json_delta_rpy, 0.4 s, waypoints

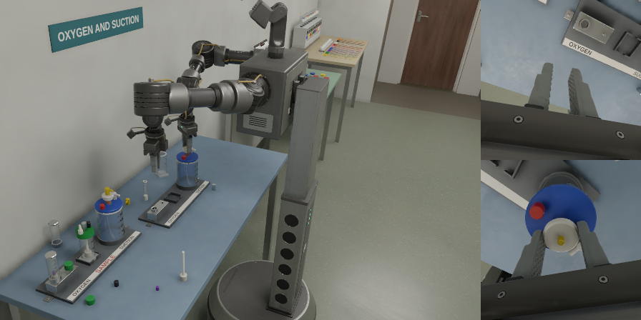R 405 58 206, -1 0 -100, 77 -64 0, 40. L 358 399 283, 0 0 -100, 20 -98 0, 21. Base. Camera -401 1607 1052, 30 -84 -46, -93 -36 6

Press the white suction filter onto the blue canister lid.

{"right": {"position": {"x": 0.0, "y": -0.6, "z": -17.0}, "rotation": {"roll": 0.0, "pitch": -0.1, "yaw": 0.1}, "grip": 0.28}, "left": {"position": {"x": 0.2, "y": -0.1, "z": -0.2}}}
